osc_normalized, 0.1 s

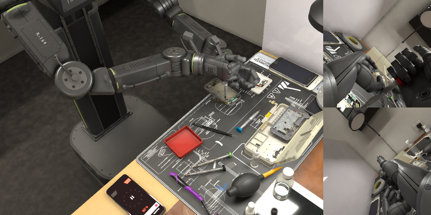R 555 180 161, 40 91 1, 91 -40 8, 0, tips 46 84 65, 19 39 48, 4 38 45, -11 35 39, -24 36 53. L 580 142 86, 58 -82 0, -82 -58 0, 11, tips 14 -22 91, 14 -56 92, 6 -36 62, -8 -33 55, -18 -33 50. Base. Camera 937 -415 763, -53 39 -75, 69 72 -11

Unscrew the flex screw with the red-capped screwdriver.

[0.000, 0.000, 0.000, 0.000, 0.000, 0.000, 1.00, 0.000, 0.000, 0.000, 0.000, 0.000, 0.000, 0.000, 0.000, 0.000, 0.000, 0.000, 0.000, 0.000, 0.000, 0.000, -0.005, 0.006, 0.001, 0.000, 0.000, 0.000, 0.67, 0.000, 0.000, 0.000, 0.000, 0.000, 0.000, 0.000, 0.000, 0.000, 0.000, 0.000, 0.000, 0.000, 0.000, 0.000, 0.000, 0.000, 0.000]
